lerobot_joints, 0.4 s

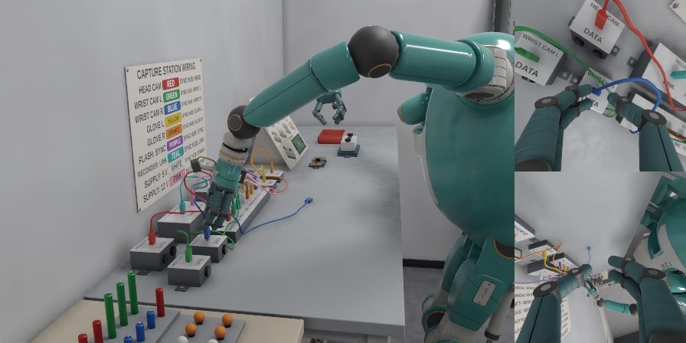R joints 67 91 -65 91 -33 77 16, 415 -308 1005, -12 74 -67, -97 7 25, 23, tips 0 -21 145, 12 19 147, -12 19 147. L joints 99 72 -114 77 -75 39 -40, 608 418 891, 38 -1 -92, 43 -88 18, 21, tips 0 19 145, 12 -19 146, -12 -18 147. Torso joints 475. Base. Camera 229 1506 1275, 23 -94 -24, -97 -23 -3
{"right_j1.pos": 67.0, "right_j2.pos": 90.7, "right_j3.pos": -64.6, "right_j4.pos": 91.4, "right_j5.pos": -33.4, "right_j6.pos": 76.8, "right_j7.pos": 15.9, "right_grip.pos": 18, "right_thumb_x.pos": 0.0, "right_thumb_y.pos": -20.6, "right_thumb_z.pos": 145.5, "right_index_x.pos": 11.5, "right_index_y.pos": 19.3, "right_index_z.pos": 146.8, "right_middle_x.pos": -11.5, "right_middle_y.pos": 19.2, "right_middle_z.pos": 146.7, "left_j1.pos": 99.3, "left_j2.pos": 71.8, "left_j3.pos": -114.4, "left_j4.pos": 76.8, "left_j5.pos": -75.3, "left_j6.pos": 38.7, "left_j7.pos": -40.5, "left_grip.pos": 16, "left_thumb_x.pos": 0.0, "left_thumb_y.pos": 19.0, "left_thumb_z.pos": 145.0, "left_index_x.pos": 11.5, "left_index_y.pos": -19.2, "left_index_z.pos": 146.5, "left_middle_x.pos": -11.5, "left_middle_y.pos": -18.3, "left_middle_z.pos": 146.6, "t1.pos": 475.4, "forward.pos": 0.0, "left.pos": 0.0, "turn_left.pos": 0.0}

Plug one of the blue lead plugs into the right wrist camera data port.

{"right_j1.pos": 67.0, "right_j2.pos": 90.7, "right_j3.pos": -64.7, "right_j4.pos": 91.4, "right_j5.pos": -33.4, "right_j6.pos": 76.8, "right_j7.pos": 15.9, "right_grip.pos": 18, "right_thumb_x.pos": 0.0, "right_thumb_y.pos": -19.9, "right_thumb_z.pos": 144.8, "right_index_x.pos": 11.5, "right_index_y.pos": 19.1, "right_index_z.pos": 146.8, "right_middle_x.pos": -11.5, "right_middle_y.pos": 19.5, "right_middle_z.pos": 146.8, "left_j1.pos": 98.8, "left_j2.pos": 69.7, "left_j3.pos": -112.9, "left_j4.pos": 72.4, "left_j5.pos": -71.0, "left_j6.pos": 44.0, "left_j7.pos": -43.3, "left_grip.pos": 17, "left_thumb_x.pos": 0.0, "left_thumb_y.pos": 19.1, "left_thumb_z.pos": 145.0, "left_index_x.pos": 11.5, "left_index_y.pos": -19.2, "left_index_z.pos": 146.5, "left_middle_x.pos": -11.5, "left_middle_y.pos": -18.2, "left_middle_z.pos": 146.3, "t1.pos": 475.4, "forward.pos": 0.0, "left.pos": 0.0, "turn_left.pos": 0.0}
